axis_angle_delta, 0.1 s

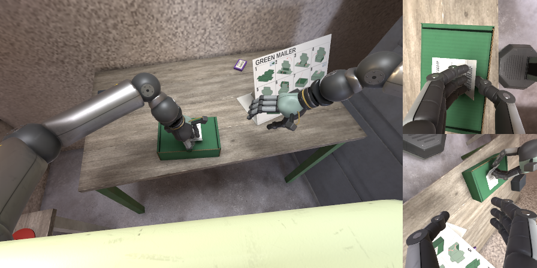R 481 -254 1019, 22 54 -81, 30 76 58, 80, tips 0 -49 145, 23 48 147, 0 48 147, -23 48 146. L 491 -8 906, 11 -29 -95, -99 2 -12, 10, tips 0 16 145, 23 -11 146, 0 -12 147, -23 -11 146. Base. Head -6 58. Camera 123 -9 1540, 52 -5 -85, -10 -99 0

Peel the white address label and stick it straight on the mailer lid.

right position: 0.0 0.0 0.0; gripper: 8.0; index: 0.0 0.0 0.0; middle: 0.0 0.0 0.0; ring: 0.0 0.0 0.0
left position: 0.6 -0.1 -0.2; rotation: 0.04 1.00 0.00 8.1; gripper: 1.6; thumb: 0.0 0.4 -0.1; index: 0.0 -0.2 0.0; middle: 0.0 -0.1 -0.1; ring: 0.0 -0.2 0.0
base: 0.0 0.0 0.0
head: -0.2 0.0
